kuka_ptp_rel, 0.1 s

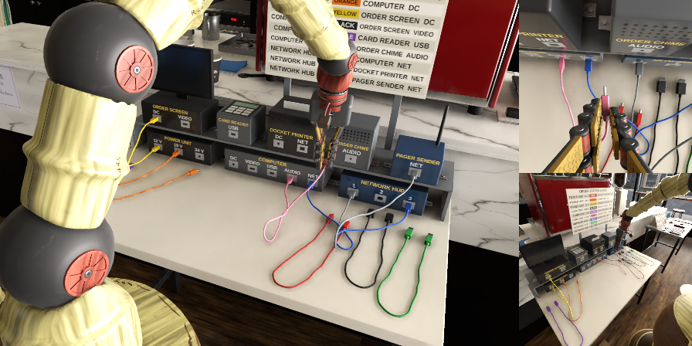R joints -8 26 24 78 7 43 -26, 722 121 163, 16 10 -98, 49 -87 -1, 10. Torso joints 171. Base. Camera -83 -434 682, 62 60 -51, 71 -70 3

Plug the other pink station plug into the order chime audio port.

PTP_REL {A1 0.76, A2 1.32, A3 -0.35, A4 -1.36, A5 -0.36, A6 0.25, A7 0.89}
GRIP(0.0)
